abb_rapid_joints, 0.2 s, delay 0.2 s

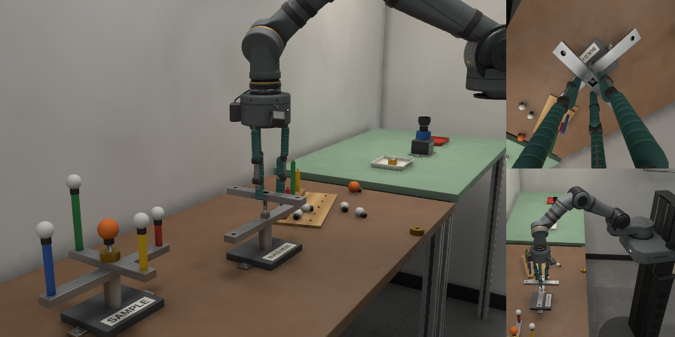R joints -6 -5 50 83 -15 55 11, 641 100 942, -1 0 -100, 26 97 -1, 38. Torso joints 839. Base. Camera 327 1143 1253, 30 -92 -24, -95 -31 0
MoveAbsJ [-6.2,-4.8,50.4,83.1,-14.6,55.2,11.4], vmax, fine, tool0;
g_MoveTo 38.4;
Set_torso [839.4];
Set_base [0.0,0.0,0.0];

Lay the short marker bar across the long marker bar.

MoveAbsJ [-6.3,-4.7,52.9,83.7,-13.5,51.2,12.6], vmax, fine, tool0;
g_MoveTo 29.7;
